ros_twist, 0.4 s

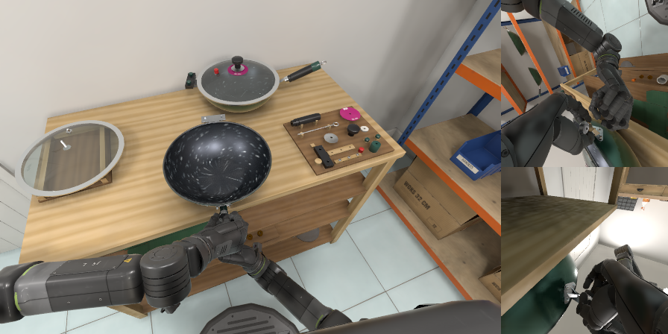R 352 5 62, 55 0 84, 1 100 0, 0, tips 18 36 107, 18 58 108, 6 43 74, -10 40 66, -21 39 60. L 335 3 90, 88 -2 -47, 19 93 32, 18, tips 15 -28 124, 23 -59 125, 6 -63 125, -10 -43 56, -22 -42 51. Base. Head -10 52. Camera 64 -12 632, 61 -11 -79, -17 -98 0

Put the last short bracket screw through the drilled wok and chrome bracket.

right_twist: {linear: {x: 0.000, y: 0.000, z: 0.000}, angular: {x: 0.00, y: 0.00, z: 0.00}}
right_gripper: {position: 0.013}
right_thumb: {thumb_x: 0.000, thumb_y: -0.022, thumb_z: 0.000}
right_index: {index_x: -0.001, index_y: 0.024, index_z: 0.000}
right_middle: {middle_x: 0.000, middle_y: 0.000, middle_z: 0.000}
right_ring: {ring_x: 0.000, ring_y: 0.000, ring_z: 0.000}
right_little: {little_x: 0.000, little_y: 0.000, little_z: 0.000}
left_twist: {linear: {x: 0.000, y: 0.000, z: 0.000}, angular: {x: 0.00, y: 0.00, z: 0.00}}
left_gripper: {position: 0.003}
left_thumb: {thumb_x: 0.000, thumb_y: 0.000, thumb_z: 0.000}
left_index: {index_x: 0.000, index_y: 0.000, index_z: 0.000}
left_middle: {middle_x: 0.000, middle_y: 0.000, middle_z: 0.000}
left_ring: {ring_x: 0.000, ring_y: 0.000, ring_z: 0.000}
left_little: {little_x: 0.000, little_y: 0.000, little_z: 0.000}
cmd_vel: {linear: {x: 0.000, y: 0.000}, angular: {z: 0.000}}
head: {pan: 0.00, tilt: 0.00}
